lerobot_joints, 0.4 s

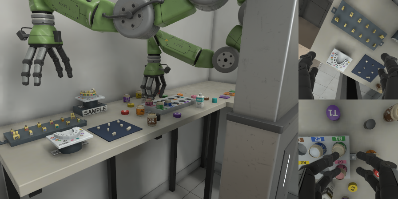R joints -22 -18 32 98 121 146 53, 376 -82 83, 0 -1 -100, 0 100 -1, 34, tips 19 -25 147, 18 25 147, -18 25 147, -18 -25 147. L joints 26 -35 91 58 116 152 -148, 402 352 207, -1 0 -100, 52 -85 0, 126, tips 18 74 147, 18 -74 147, -18 -74 147, -18 74 147. Torso joints 834. Base. Camera -251 579 304, 68 -69 -26, -71 -71 1
{"right_j1.pos": -21.7, "right_j2.pos": -18.5, "right_j3.pos": 31.9, "right_j4.pos": 98.4, "right_j5.pos": 120.8, "right_j6.pos": 146.3, "right_j7.pos": 52.9, "right_grip.pos": 27, "right_thumb_x.pos": 18.8, "right_thumb_y.pos": -24.9, "right_thumb_z.pos": 146.7, "right_index_x.pos": 18.4, "right_index_y.pos": 24.7, "right_index_z.pos": 146.5, "right_middle_x.pos": -18.4, "right_middle_y.pos": 24.6, "right_middle_z.pos": 146.7, "right_ring_x.pos": -18.4, "right_ring_y.pos": -24.6, "right_ring_z.pos": 146.7, "left_j1.pos": 25.6, "left_j2.pos": -34.5, "left_j3.pos": 90.5, "left_j4.pos": 58.2, "left_j5.pos": 116.2, "left_j6.pos": 152.4, "left_j7.pos": -147.9, "left_grip.pos": 100, "left_thumb_x.pos": 18.4, "left_thumb_y.pos": 74.0, "left_thumb_z.pos": 146.6, "left_index_x.pos": 18.4, "left_index_y.pos": -74.1, "left_index_z.pos": 146.5, "left_middle_x.pos": -18.4, "left_middle_y.pos": -74.1, "left_middle_z.pos": 146.5, "left_ring_x.pos": -18.4, "left_ring_y.pos": 74.1, "left_ring_z.pos": 146.5, "t1.pos": 833.6, "forward.pos": 0.0, "left.pos": 0.0, "turn_left.pos": 0.0}

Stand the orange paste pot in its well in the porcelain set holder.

{"right_j1.pos": -30.2, "right_j2.pos": -9.3, "right_j3.pos": 26.8, "right_j4.pos": 93.1, "right_j5.pos": 123.6, "right_j6.pos": 143.2, "right_j7.pos": 64.0, "right_grip.pos": 27, "right_thumb_x.pos": 18.8, "right_thumb_y.pos": -25.0, "right_thumb_z.pos": 146.7, "right_index_x.pos": 18.4, "right_index_y.pos": 24.6, "right_index_z.pos": 146.4, "right_middle_x.pos": -18.4, "right_middle_y.pos": 24.7, "right_middle_z.pos": 146.7, "right_ring_x.pos": -18.4, "right_ring_y.pos": -24.6, "right_ring_z.pos": 146.6, "left_j1.pos": 25.7, "left_j2.pos": -34.7, "left_j3.pos": 90.6, "left_j4.pos": 58.3, "left_j5.pos": 116.2, "left_j6.pos": 152.4, "left_j7.pos": -148.0, "left_grip.pos": 100, "left_thumb_x.pos": 18.4, "left_thumb_y.pos": 74.0, "left_thumb_z.pos": 146.6, "left_index_x.pos": 18.4, "left_index_y.pos": -74.1, "left_index_z.pos": 146.5, "left_middle_x.pos": -18.4, "left_middle_y.pos": -74.1, "left_middle_z.pos": 146.5, "left_ring_x.pos": -18.4, "left_ring_y.pos": 74.1, "left_ring_z.pos": 146.5, "t1.pos": 833.6, "forward.pos": 0.1, "left.pos": 0.0, "turn_left.pos": 0.0}
